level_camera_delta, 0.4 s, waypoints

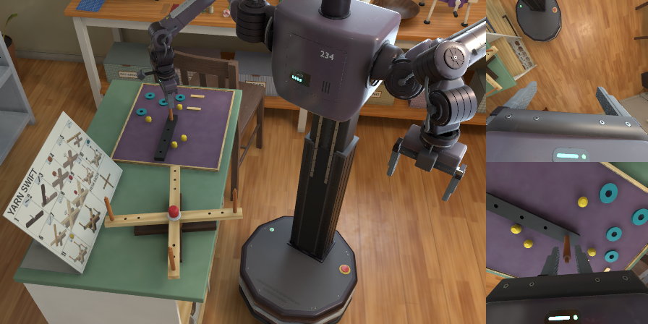R -264 1152 1413, 0 100 0, -40 0 92, 28. L 379 755 670, 0 100 0, 83 0 -56, 110. Base. Camera 2084, 1 72 69, 100 -1 0

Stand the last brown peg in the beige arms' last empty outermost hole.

R500511500500500500500 L500501500500500500500 B500500500
